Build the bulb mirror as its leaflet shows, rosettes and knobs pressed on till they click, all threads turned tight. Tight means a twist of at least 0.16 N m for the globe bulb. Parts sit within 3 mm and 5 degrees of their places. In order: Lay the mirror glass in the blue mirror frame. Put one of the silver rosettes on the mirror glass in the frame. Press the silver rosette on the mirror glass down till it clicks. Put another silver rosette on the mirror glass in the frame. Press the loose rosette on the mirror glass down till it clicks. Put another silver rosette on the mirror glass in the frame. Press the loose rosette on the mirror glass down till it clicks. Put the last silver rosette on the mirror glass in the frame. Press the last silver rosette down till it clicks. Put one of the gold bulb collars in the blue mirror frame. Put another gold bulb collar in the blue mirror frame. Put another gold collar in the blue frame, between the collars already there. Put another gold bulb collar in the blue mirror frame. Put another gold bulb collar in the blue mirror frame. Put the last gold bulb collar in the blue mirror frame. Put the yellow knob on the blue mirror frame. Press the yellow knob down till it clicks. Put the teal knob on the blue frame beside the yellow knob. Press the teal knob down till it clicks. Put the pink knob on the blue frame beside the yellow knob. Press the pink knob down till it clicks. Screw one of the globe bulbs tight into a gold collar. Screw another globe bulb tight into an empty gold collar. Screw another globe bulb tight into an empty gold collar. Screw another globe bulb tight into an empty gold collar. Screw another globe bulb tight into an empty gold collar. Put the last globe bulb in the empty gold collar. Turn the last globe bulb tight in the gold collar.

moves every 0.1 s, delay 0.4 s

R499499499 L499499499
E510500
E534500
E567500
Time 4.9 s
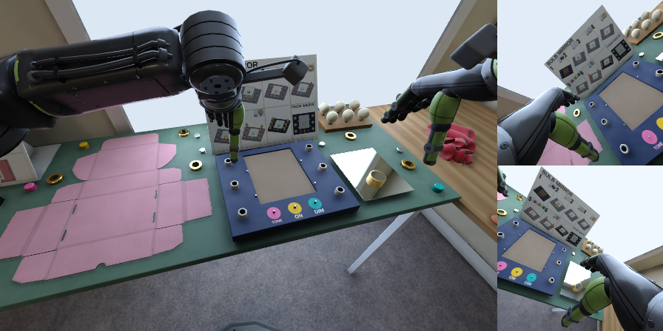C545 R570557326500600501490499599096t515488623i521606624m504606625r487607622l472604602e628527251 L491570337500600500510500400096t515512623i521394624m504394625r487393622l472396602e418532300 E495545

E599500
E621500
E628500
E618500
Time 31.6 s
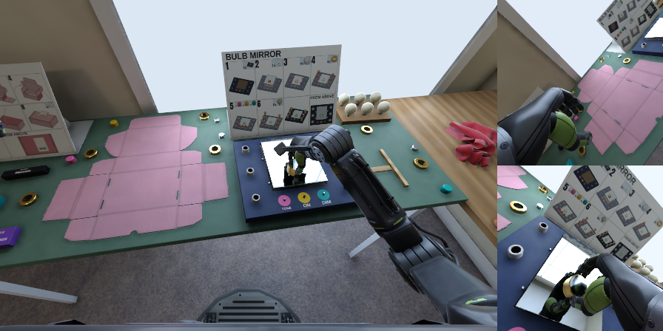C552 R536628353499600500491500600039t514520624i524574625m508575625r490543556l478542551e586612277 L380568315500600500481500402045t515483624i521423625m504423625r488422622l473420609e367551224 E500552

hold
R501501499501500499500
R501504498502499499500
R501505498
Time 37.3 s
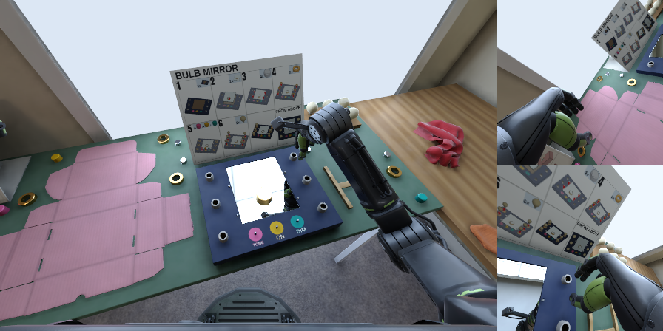C552 R539619359500600499510501599031t515524625i524570626m506570625r490540566l479539559e581608283 L380568314500600499481499402045t515483624i521423625m504423625r488422622l473420609e367551222 E500552

hold
hold
hold
hold
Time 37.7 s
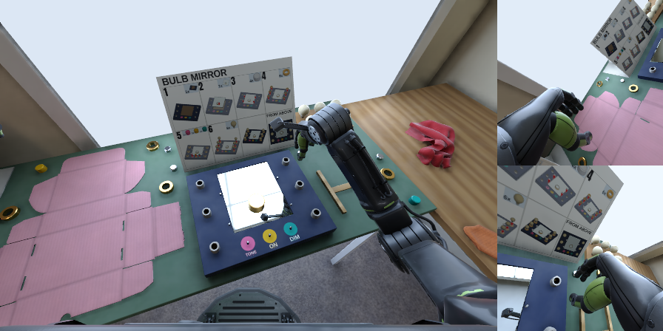C552 R539618358500600500510500600031t515524625i524570626m506570625r490540566l479539559e581608285 L380568313500600500482500402045t515483624i521423625m504423625r488422622l473420609e367551223 E500552

hold
hold
hold
R502501503500503500500
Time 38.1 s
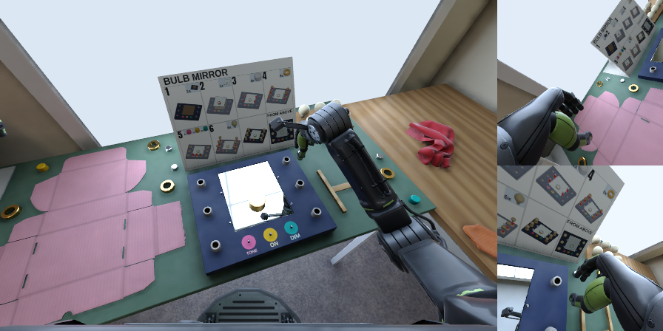C552 R539619359500600500510500600031t515524625i524570626m506570625r490540566l479539559e581608285 L380568315500600500481500402045t515483624i521423625m504423625r488422622l473420609e367551224 E500552

R504502507500508500500
R506504512500515500500
R508506518500521500500
R510508522500526500500
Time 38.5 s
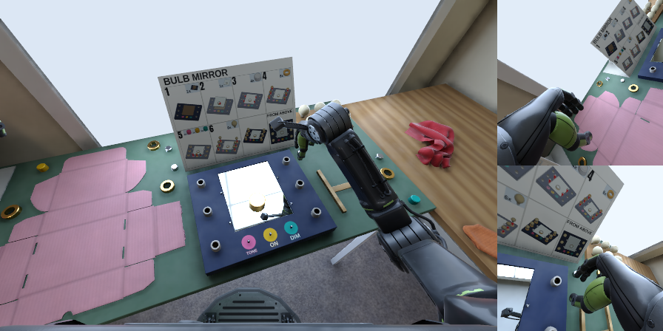C552 R539618359500600500510500600031t515524625i524570626m506570625r490540566l479539559e581608285 L380568315500600500481500402045t515483624i521423625m504423625r488422622l473420609e367551224 E500552

R511509524501528500500
R511511523501528500500
R510512521500525500500
R507516515500518499500
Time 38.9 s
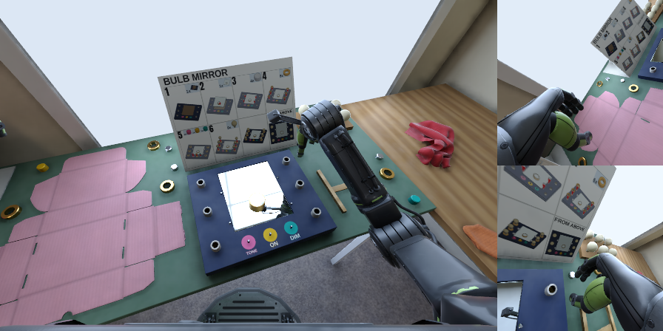C552 R541621365500600499530500595031t515523625i524570626m506570625r490540566l479539559e576608288 L380568315500600500481500402045t515483624i521423625m504423625r488422622l473420609e367551224 E500552

R504520508501510499500
R502516502501504500500
R501508499
R501502499
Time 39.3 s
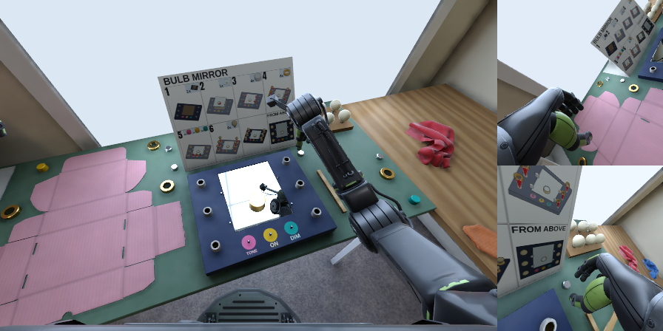C552 R545626375499600499566501575031t515524625i524570626m506570625r490540566l479539559e566604294 L380568315500600500481500402045t515483624i521423625m504423625r488422622l473420609e367551224 E500552

hold
hold
hold
hold
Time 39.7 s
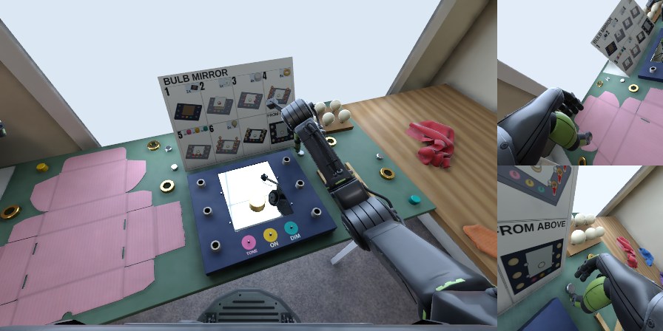C552 R546632377500600500573500569031t515523625i524570626m506570625r490540566l479539559e563605294 L380568314500600500481500402045t515483624i521423625m504423625r488422622l473420609e367551224 E500552

R502504500
R503510500
R502515499
R502517499t500507500i500494500m500494500
R501513499t500503500i500498500m500499500
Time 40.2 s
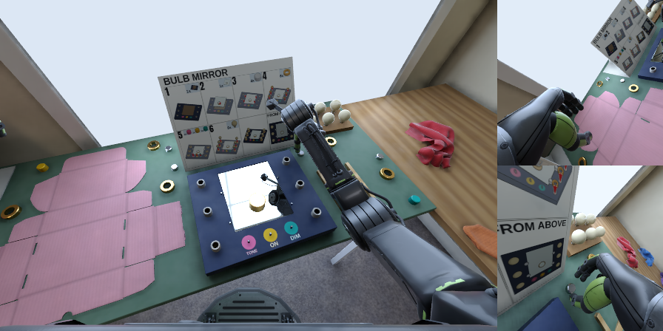C552 R546633378500600500572500569031t515523625i524570626m506570625r490540566l479539559e563605294 L380568314500600500481500402045t515483624i521423625m504423625r488422622l473420609e367551224 E500552

R500506499t500508498i500496499m500497499r500500499l500500499
R500502499t500505500i500494500m500495500r501500500l500500501
R501501499i500495500m500495500
Ri500496500m500496500r500500501l500500501
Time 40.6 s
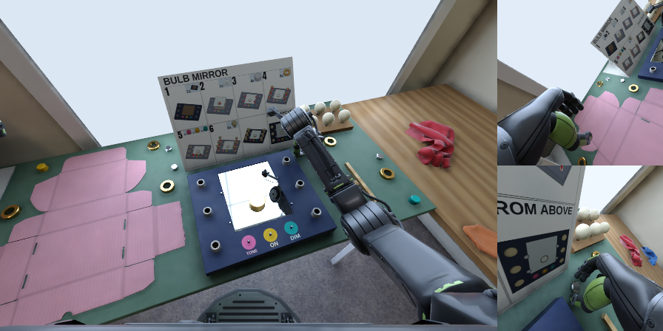C552 R547640378500600500573500569026t515526625i524567626m506567626r490540566l479539559e563606293 L380568314500600500481500402045t515483624i521423625m504423625r488422622l473420609e367551224 E500552

Rt500501499i500499499m500499499
Rt501506498i499497499m500497499r499501498l500500498
Rt501511496i499495498m500495497r500500497
Rt501512497i499494499m500494498l501500497
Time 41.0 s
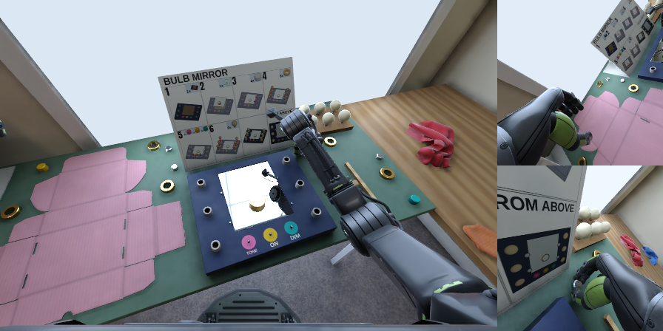C552 R547640378500600500572500569018t515531625i524563626m506564626r491540566l479539560e563607293 L380568315500600500481500402045t515483624i521423625m504423625r488422622l473420609e367551224 E500552

Ri499494498r500500497
Rt501511497r500500497l501501497
Ri499494498r500500497
Rr500500497l500500498
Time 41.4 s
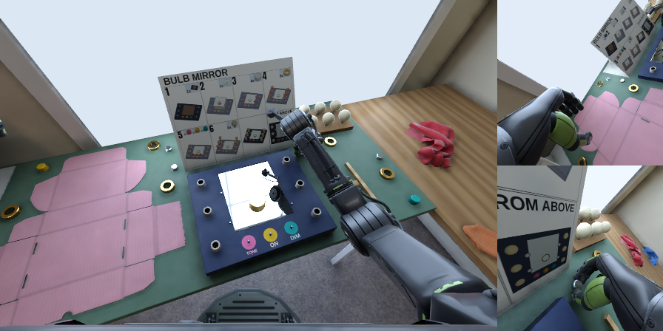C552 R547640378500600500572500569016t515532624i524563625m507563625r490540564l478539558e563607293 L380568315500600500481500402045t515483624i521423625m504423625r488422622l473420609e367551224 E500552

Rr500500497l500500498
R501500499
R501494499r500501498l500501498
R500485498e503495504
R497471494500498500500
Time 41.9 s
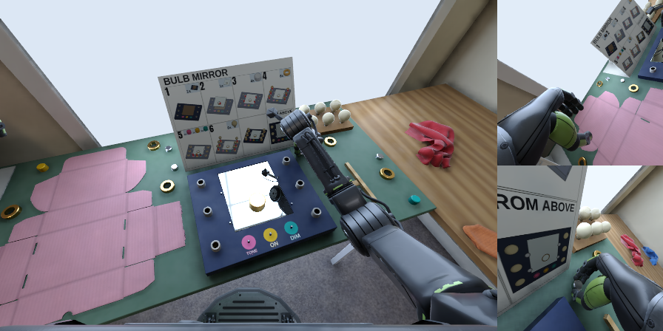C552 R547640378500600500572500569016t515532624i524563625m507563625r490540560l479540555e563607293 L380568315500600500481500402045t515483624i521423625m504423625r488422622l473420609e367551224 E500552

R492462487500496500500r500501499l500501498
R482468475500492500500
R474478465500488500500
R469485458499485500500r499501499
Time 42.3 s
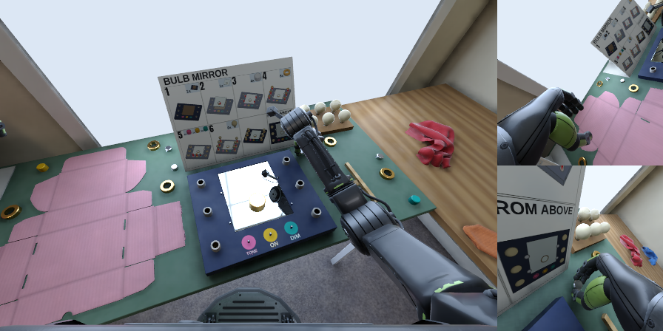C552 R546636377500600500572500569016t515532624i524563625m507563625r490541558l478541552e564605293 L380568315500600500481500402045t515483624i521423625m504423625r488422622l473420609e367551224 E500552

R468488456499485500500e501512487
R469490458500486500500
R473494463500487501500
R480505473499490501500
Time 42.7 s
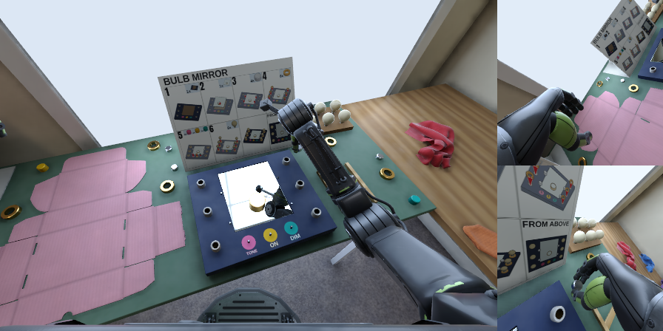C552 R539625368500600501564499577016t515532624i524563625m507563625r490541557l478542551e565608291 L380568314500600500481500402045t515483624i521423625m504423625r488422622l473420609e367551224 E500552

R488514483499494500500
R495513492499497500500
R499508497
R500504499
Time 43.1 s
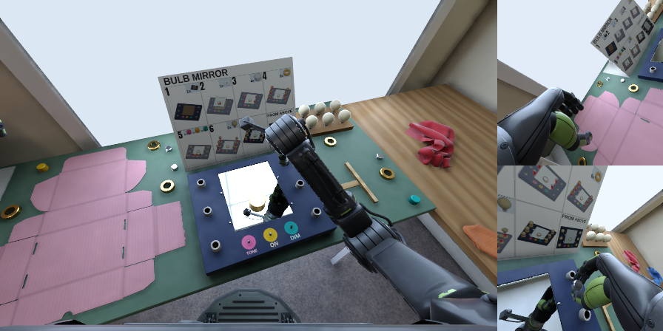C552 R526621351500600501546499589016t515532624i524563625m507563625r490542556l478542551e565613286 L380568315500600500481500402045t515483624i521423625m504423625r488422622l473420609e367551224 E500552

R501501499
hold
hold
hold
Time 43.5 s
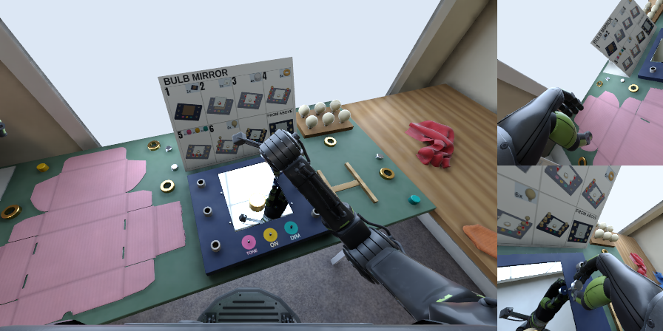C552 R523626346500600500541500591016t515532624i524563625m507563625r490542556l478542551e565615282 L380568315500600500481500402045t515483624i521423625m504423625r488422622l473420609e367551224 E500552

R501503498501500502500
R501507497501500503500
R501510497501500503500
R501510498
R501508499
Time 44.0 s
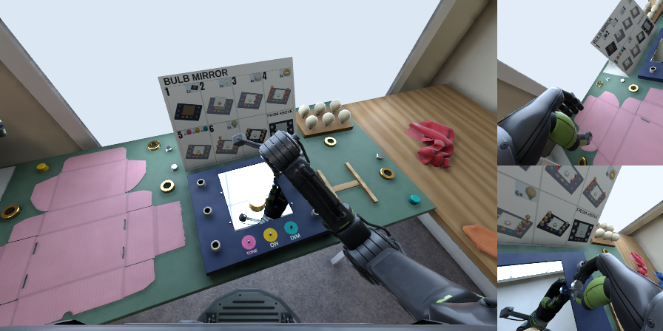C552 R523626346500600500541500591016t515532624i524563625m507563625r490542556l478542551e565616282 L380568315500600500481500402045t515483624i521423625m504423625r488422622l473420609e367551224 E500552

R501506500
R501503500
hold
hold
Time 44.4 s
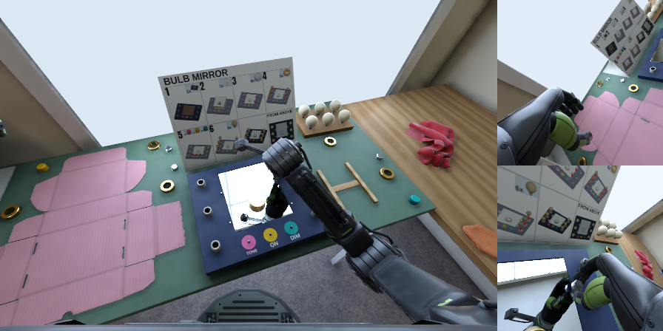C552 R522630345496600501541501591016t515532624i524563625m507563625r490542556l478542551e567618278 L380568315500600500481500402045t515483624i521423625m504423625r488422622l473420609e367551224 E500552

R501500499t500506498i500497499m500497499
Rt500501500i500499500m500499500
Rt500498500i500502500m500502500
Rt500496500i500505500m500505500
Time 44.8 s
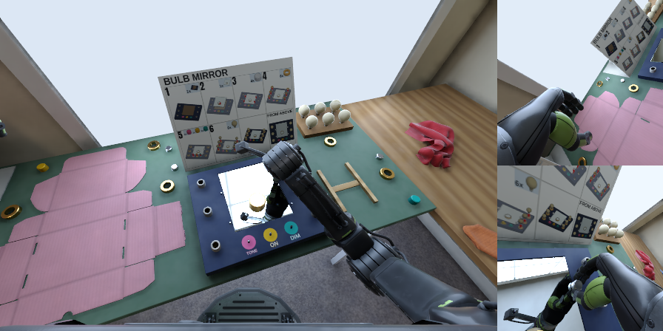C552 R523632345497600501541501591016t515532624i524563625m507563625r490542556l478542551e567618277 L380568315500600500481500402045t515483624i521423625m504423625r488422622l473420609e367551224 E500552

R500494499499500498500t500494500i500507500m500507500r500499502l500499501
R500489500499500496500t500494500i500505500r501497503l501497503
R502487503r500499506l500499504
R505489506r500499504l500499503
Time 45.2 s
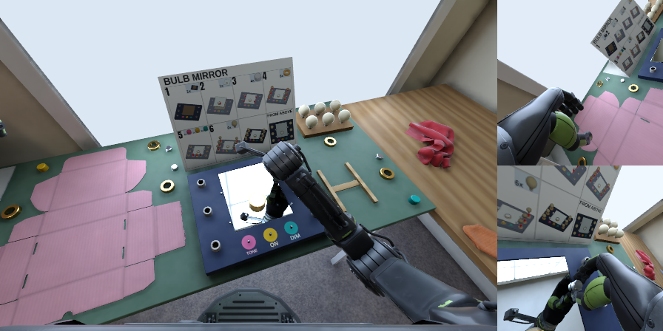C552 R523632345496600501541501591020t515530624i524565625m507565625r490542556l478542551e567618277 L380568315500600500481500402045t515483624i521423625m504423625r488422622l473420609e367551224 E500552

R509493512r500500503l501500506
R512498517r500500502e506493509
R509503512r500500502
R503505503r500500502
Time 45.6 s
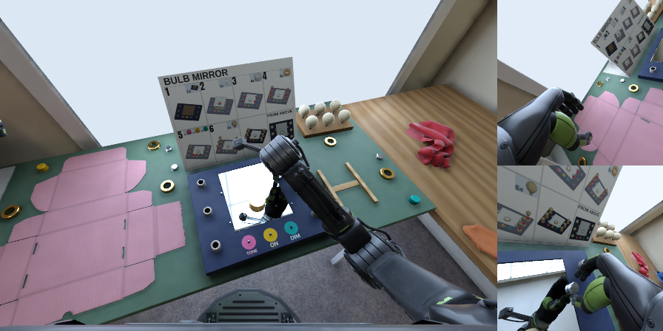C552 R523628346500600500541500591031t515524624i524570625m507570625r490540561l478540554e566617280 L380568315500600500481500402045t515483624i521423625m504423625r488422622l473420609e368551224 E500552

R501505499r500500502
R500505499r500500502
R501507499
R501508499
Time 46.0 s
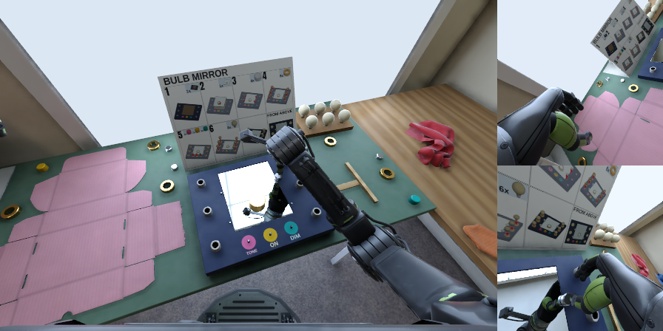C552 R526628351500600500541500591031t515524624i524570625m507571625r490540564l479539559e567614283 L380568315500600500481500402045t515483624i521423625m504423625r488422622l473420609e367551224 E500552

R501508499t501499501
hold
hold
R501503499t502499501
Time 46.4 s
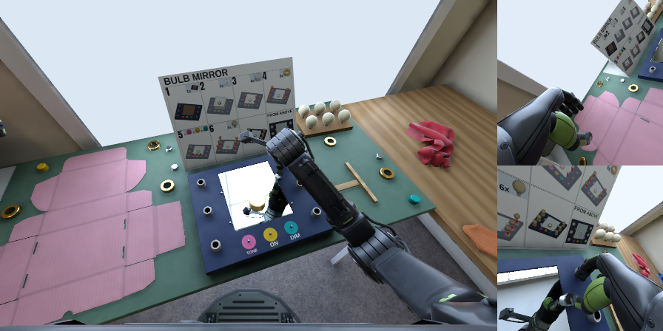C552 R526629352500600500541500591031t514524624i524570625m507571625r490540566l479540559e568615283 L380568315500600500481500402045t515483624i521423625m504423625r488422622l473420609e368551225 E500552

R502498499
R503490500t502498501
R507483501501499500500
R519484503501496500500t499500500
R533489507500493500500
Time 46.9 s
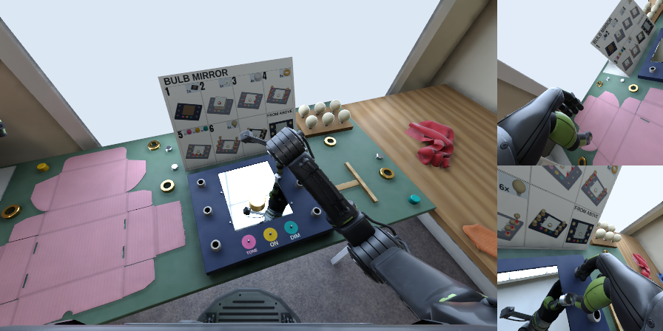C552 R526629352500600499541501591031t515525624i524570625m507571625r490540566l479540559e567615283 L380568315500600500481500402045t515483624i521423625m504423625r488422622l473420609e367551224 E500552

R547495510500490500500
R557500513500488500500e546491488
R561501514500487500500
R561501514500487501500
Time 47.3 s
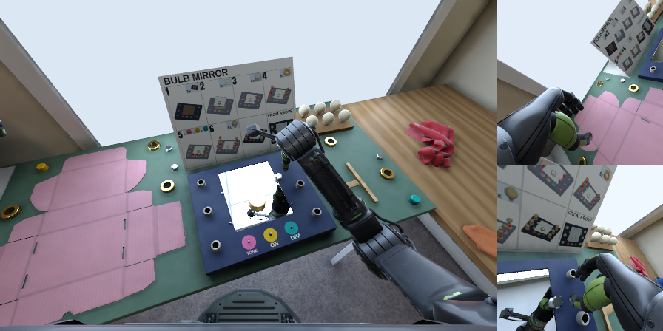C552 R532624353500600500537500593032t516523625i524570625m507571625r490540566l479540559e570613284 L380568315500600500481500402045t515483624i521423625m504423625r488422622l473420609e368551224 E500552

R561501514500487501500
R561501514501487500500
R562501514501487500500
R562501514500487500500
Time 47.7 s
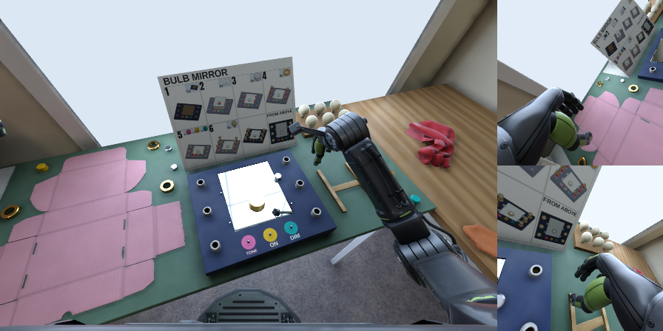C552 R556623359500600500520500598032t515523625i524570625m507571625r490540566l479540559e588609279 L380568315500600500481500402045t515483624i521423625m504423625r488422622l473420609e367551224 E500552

R562501515500487500500
R561501514501487500500
R558501513501488500500
R551503512501489500500
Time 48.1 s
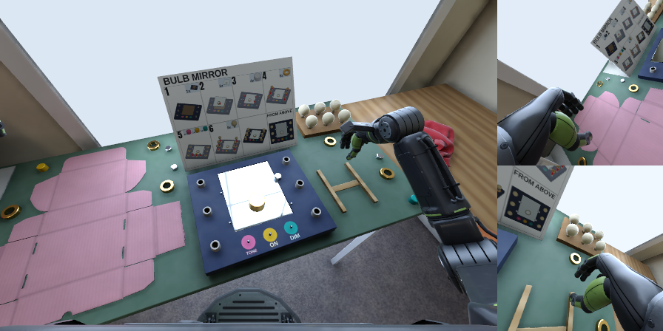C552 R586624367500600499497501600032t515523625i524570625m507571625r490540566l479540559e605600273 L380568315500600500481500402045t515483624i521423625m504423625r488422622l473420609e367551224 E500552

R538511508501491500500
R525519505500494499500
R512517502
R504510500
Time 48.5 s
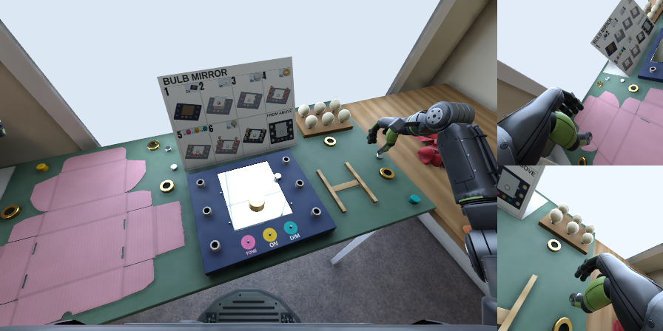C552 R608625372500600500481500598032t515523625i524570625m507571625r490540566l479540559e609594275 L380568315500600500481500402045t515483624i521423625m504423625r488422622l473420609e367551224 E500552

hold
hold
hold
hold
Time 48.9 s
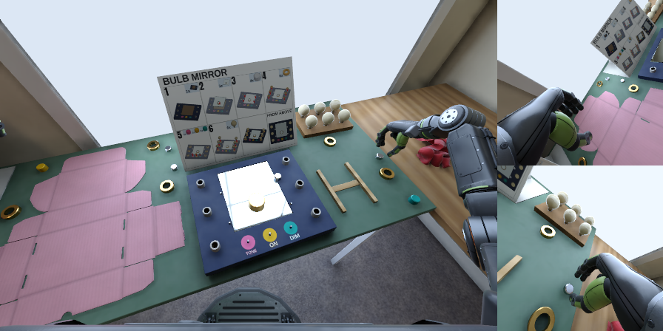C552 R617632375500600500474500597032t515523625i524570625m507571625r490540566l479540559e608591280 L380568315500600500481500402045t515483624i521423625m504423625r488422622l473420609e367551224 E500552

hold
R500505498
R500511498
R499516498
R500516499t500506500i500495500m500494500
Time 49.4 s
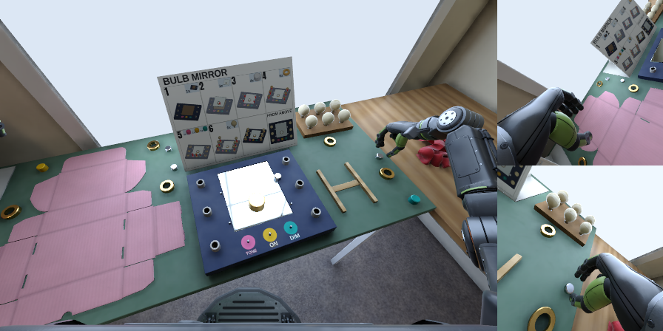C552 R617632375500600500474500597032t515523625i524570625m507571625r490540566l479540559e608591280 L380568315500600500481500402045t515483624i521423625m504423625r488422622l473420609e367551224 E500552

R500512499i500489500m500489500
R500506499t500506500
R500502499t500506500i500495500
Rt500502499m500499500
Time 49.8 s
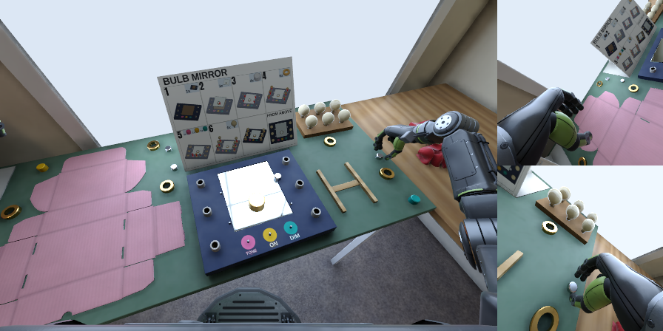C552 R617637375500600500474500597032t515523625i524570625m507571625r490540566l479540559e607593279 L380568315500600500481500402045t515483624i521423625m504423625r488422622l473420609e367551224 E500552

Rt501507498i499498499m499498499r500500499
Rt501511496i499495498m499495497r500500497l500500497
Rt502514496i499494498m499494497
Ri499494498r500500497
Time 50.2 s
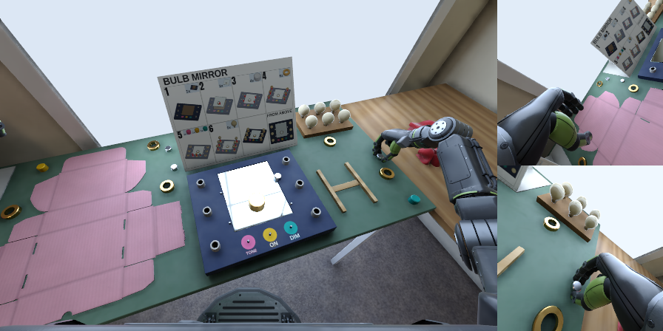C552 R617640375500600500474500597018t515528625i524561626m507561626r490540566l479540559e607593280 L380568315500600500481500402045t515483624i521423625m504423625r488422622l473420609e367551224 E500552

Ri499494498r500500497l501500498
Rt501512497l501501498
Rr500500497l501501498
Rr500500497l500500498
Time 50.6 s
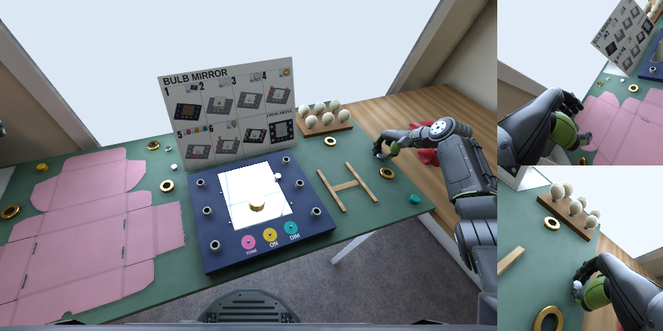C552 R617640375500600500474500597016t515530624i524561625m506560625r490540563l479540557e607594280 L380568315500600500481500402045t515483624i521423625m504423625r488422622l473420609e367551224 E500552

R500500499
R499494498t500512497r500501498l500500498
R496486497500498500500
R486481491500495500500
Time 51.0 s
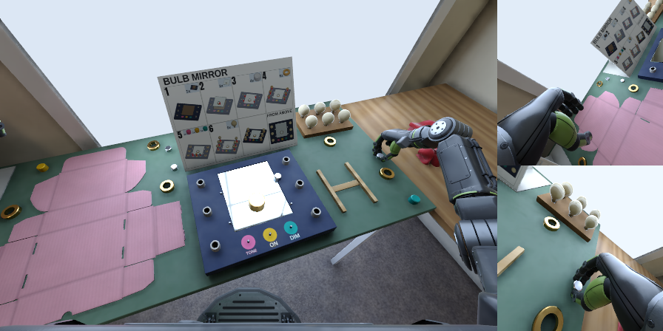C552 R617640375500600500474500597015t515530624i524561625m506560625r490540560l479540554e607594280 L380568315500600500481500402045t515483624i521423625m504423625r488422622l473420609e367551224 E500552

R475482483500493501500i498494498r500501499l500501499
R463486476500489501500
R455488472500486500500
R449490470500485500500r499501499l500501499
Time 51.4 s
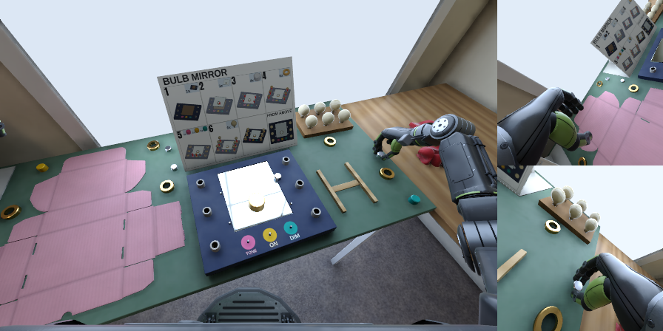C552 R615637374500600500472500596015t515530624i524560625m506560625r490541558l479540552e607593279 L380568315500600500481500402045t515483624i521423625m504423625r488422622l473420609e367551224 E500552

R449491469500485501500
R449491469500485501500
R449490469499485501500
R448490469499485501500
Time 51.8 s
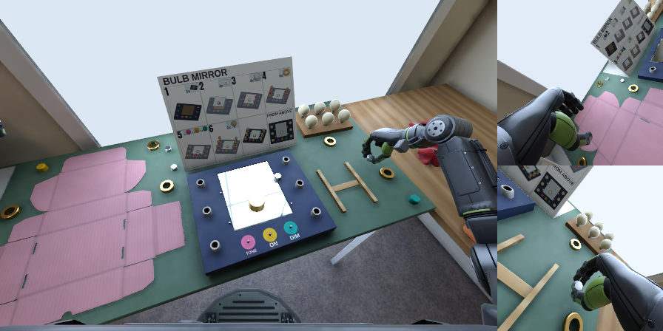C552 R598631363501600500456500590015t514530624i523561625m506560625r490541557l478541552e611596270 L380568315500600500481500402045t515483624i521423625m504423625r488422622l473420609e367551224 E500552

R448490469499484501500
R449490469499484501500
R449490469500485501500
R449490469500485501500
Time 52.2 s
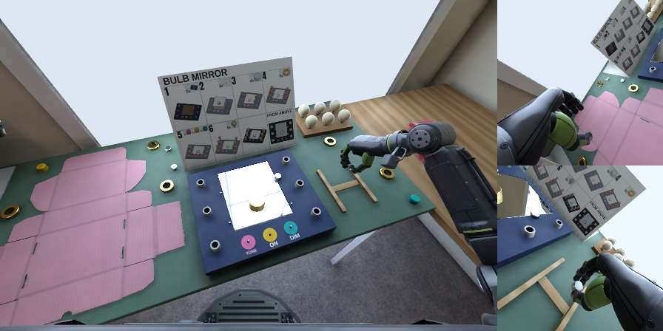C552 R576627350500600500437500578015t514530624i523561625m506560625r490542556l478542551e612599263 L380568315500600500481500402045t515483624i521423625m504423625r488422622l473420609e367551224 E500552

R450491470500485500500
R454491473500486500500
R460494475499488501500
R470505481499491501500
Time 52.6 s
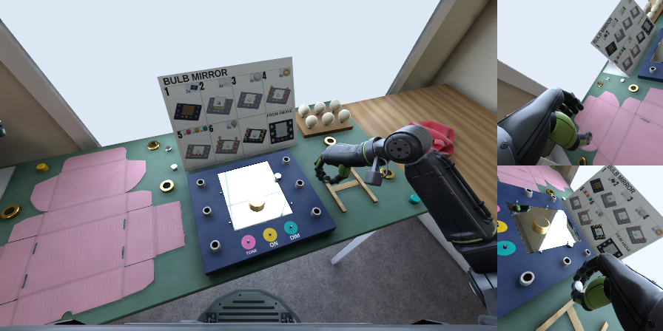C552 R553623336500600500421500561015t514530624i523561625m506560625r490542556l478542551e611602263 L380568315500600500481500402045t515483624i521423625m504423625r488422622l473420609e367551224 E500552

R481515488500494501500
R492514494
R498509498
R501504500500500500500
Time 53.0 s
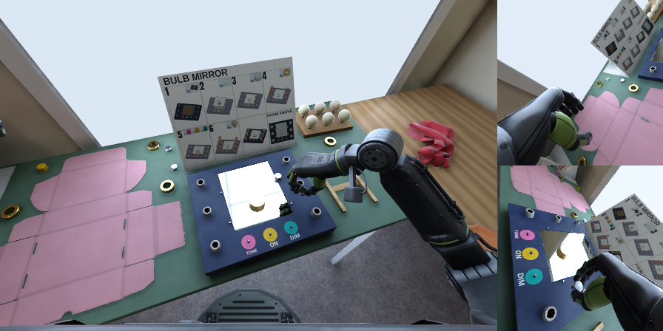C552 R534621324500600500410500544015t514530624i523561625m506560625r490542556l478542551e605605268 L380568315500600500481500402045t515483624i521423625m504423625r488422622l473420609e367551224 E500552

hold
hold
hold
R501499499
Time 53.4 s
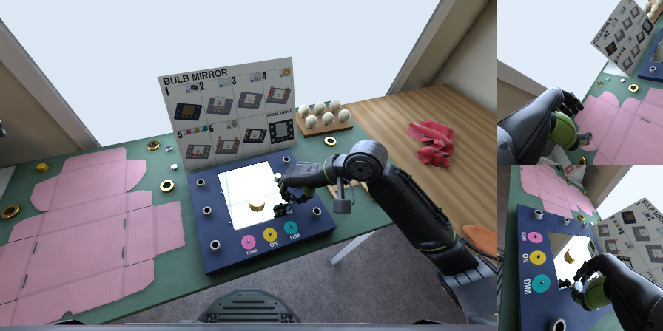C552 R530626322500600500409500541015t514530624i523561625m506560625r490542556l478542551e603607267 L380568315500600500481500402045t515483624i521423625m504423625r488422622l473420609e367551224 E500552

Rt500511497i499493498r500501500
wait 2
R501504501499500501500
R501508502498500502500
R501511501
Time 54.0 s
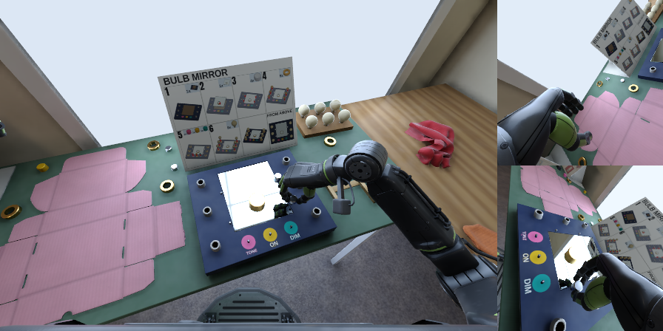C552 R530626322500600500409500541015t514530624i523561625m506560625r490542556l478542551e603607266 L380568315500600500481500402045t515483624i521423625m504423625r488422622l473420609e367551224 E500552

R501511500
R501509500
R501506499
hold
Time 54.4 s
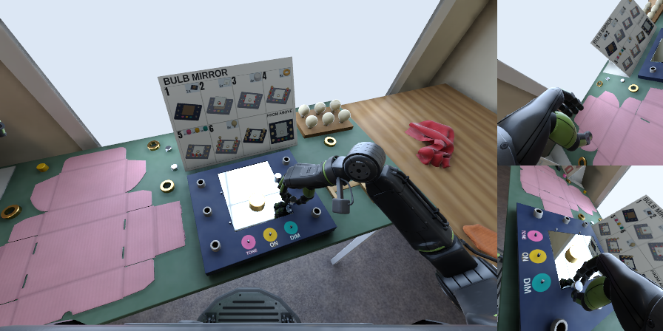C552 R530628323498600498409499541015t514530624i523560625m506560625r490543556l478542551e602608266 L380568315500600500481500402045t515483624i521423625m504423625r488422622l473420609e367551224 E500552

hold
R501499500
hold
hold
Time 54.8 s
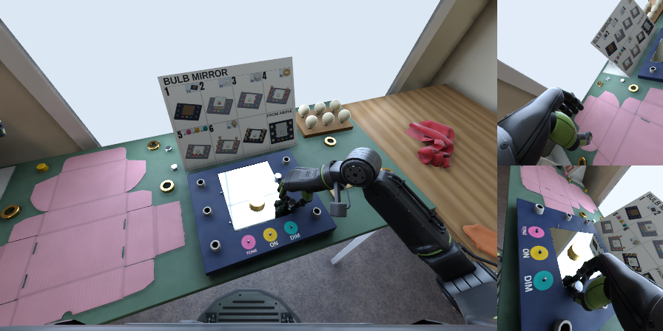C552 R530632323498600498409499541015t514530624i523560625m506560625r490543556l478542551e602609264 L380568315500600500481500402045t515483624i521423625m504423625r488422622l473420609e367551224 E500552

R501500500t500508498i499495499m500496499
Rt500503500i500498500m500499500
Rt500499500i500501500m500501500
R501499499t500497500i500503500m500503500
R501495499501500499500t500495500i500505500m500505500
R500490500502500498500t501493500i500509500m500509500r500499502l500498504
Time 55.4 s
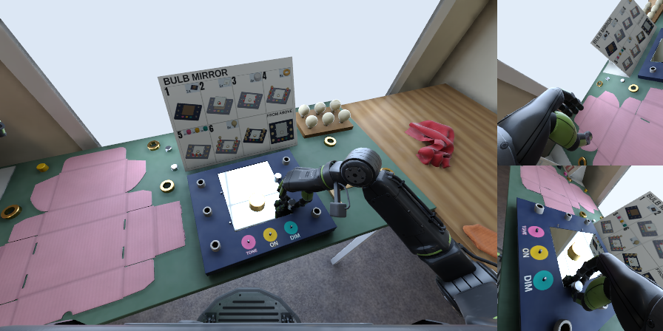C552 R530632323498600498409499541015t514530624i523561625m506561625r490543556l478542551e602609264 L380568315500600500481500402045t515483624i521423625m504423625r488422622l473420609e367551224 E500552

R498487501t501496500i500507500m500507500r500498506l500499503
R495488503i500504500r500499504l501498506
R489493508l500500503
R486499510m501500500r500500502l500500503
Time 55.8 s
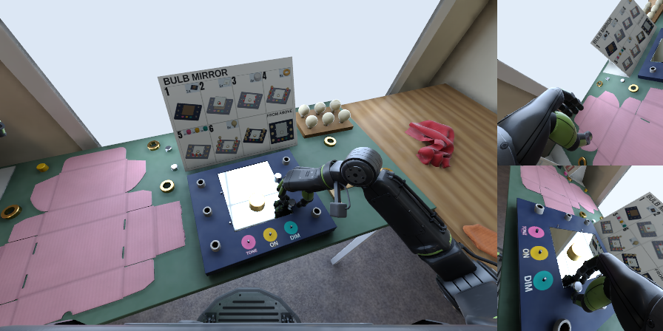C552 R530631323499600500409500541023t513526624i524565625m506565625r490543556l478542551e602609264 L380568315500600500481500402045t515483624i521423625m504423625r488422622l473420609e367551224 E500552

R490503507l500500502
R497505503r500500502
R501506500r500500502
R502506499r500500502l501500501
